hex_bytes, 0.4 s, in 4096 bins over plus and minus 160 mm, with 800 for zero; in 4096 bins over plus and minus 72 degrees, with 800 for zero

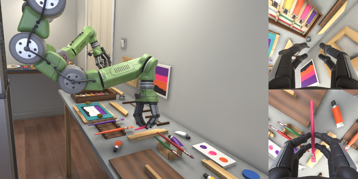R 72 334 731, 4 96 -29, -87 18 46, 5, tips 18 -11 146, 18 10 146, -18 10 146, -18 -12 146. L -190 190 1360, 46 88 8, 37 -27 89, 33, tips 19 24 146, 18 -25 146, -18 -24 147, -18 24 146. Base. Camera 419, 2 25 97, 100 -7 0

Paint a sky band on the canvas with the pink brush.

7DBCA173C76F8248D2FFF800800800800800800800800800800800800800800800800800800BB8800800800800800800800800800800800800800800800
